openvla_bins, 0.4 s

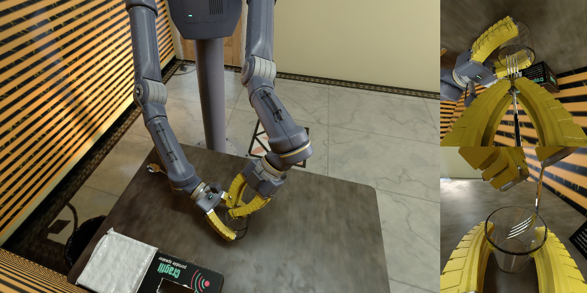R 63 250 702, 78 61 -12, -58 63 -51, 72. L 42 174 625, -52 74 43, 58 67 -46, 5. Camera 742, -4 -65 -75

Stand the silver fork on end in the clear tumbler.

128 128 128 128 128 128 152 128 150 152 128 128 128 12
